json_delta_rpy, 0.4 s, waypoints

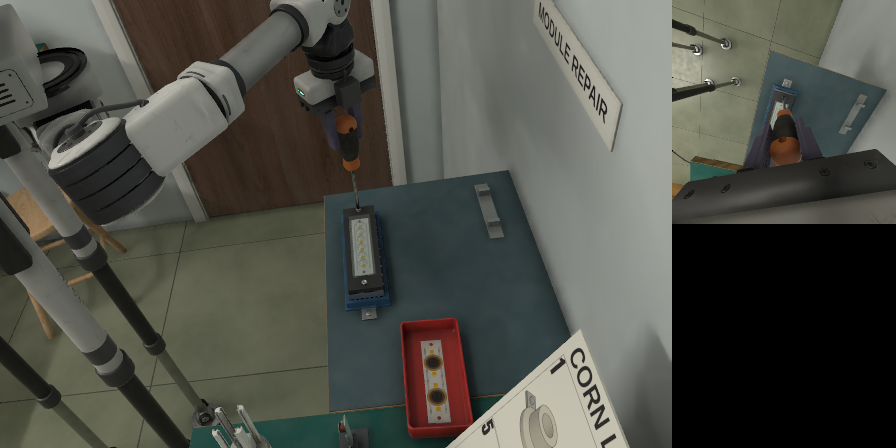R 615 -170 211, 0 0 -100, 99 11 0, 31. Camera 358 -880 759, 20 69 -70, 89 -43 -16

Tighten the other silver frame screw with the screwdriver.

{"arm": {"position": {"x": -1.2, "y": 1.1, "z": -3.1}, "rotation": {"roll": -0.2, "pitch": 0.4, "yaw": -54.4}, "grip": 0.20}}
